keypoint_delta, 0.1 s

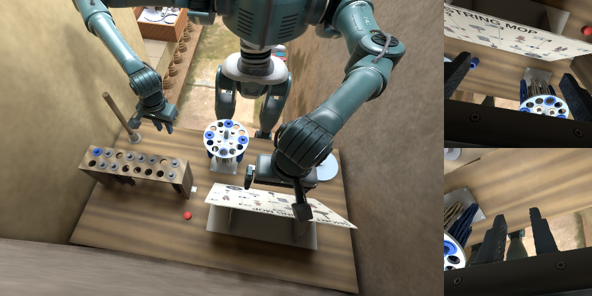R -187 587 400, 1 100 1, -95 1 30, 29. L 128 468 153, 1 100 0, -99 1 14, 110. Base. Camera 841, 1 87 49, 100 -2 0

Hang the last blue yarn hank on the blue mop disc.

R446502485498500497500500504 L500500500 B500500500
